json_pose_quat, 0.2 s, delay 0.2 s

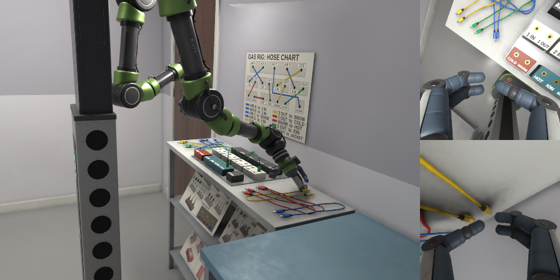R 618 -223 877, 69 -16 -71, 46 85 26, 15, tips 0 -17 130, 12 16 131, -12 16 131. L 356 339 1062, 0 30 -95, 46 -85 -27, 16, tips 0 17 129, 12 -16 131, -12 -16 131. Base. Camera -215 -1118 1334, 41 88 -24, 91 -42 3
{"right": {"position": [0.618, -0.223, 0.877], "rotation": [0.381, 0.273, 0.883, 0.029], "gripper": 0.015, "thumb": [0.000, -0.017, 0.130], "index": [0.012, 0.016, 0.131], "middle": [-0.012, 0.016, 0.131]}, "left": {"position": [0.356, 0.339, 1.062], "rotation": [0.148, -0.960, -0.235, -0.039], "gripper": 0.016, "thumb": [0.000, 0.017, 0.129], "index": [0.012, -0.016, 0.131], "middle": [-0.012, -0.016, 0.131]}, "base": [0.000, 0.000, 0.000]}

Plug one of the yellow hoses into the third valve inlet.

{"right": {"position": [0.619, -0.224, 0.857], "rotation": [0.381, 0.284, 0.880, 0.024], "thumb": [0.000, -0.018, 0.130], "middle": [-0.012, 0.016, 0.130]}, "left": {"index": [0.012, -0.016, 0.130], "middle": [-0.012, -0.016, 0.130]}, "base": [0.000, 0.000, -0.001]}
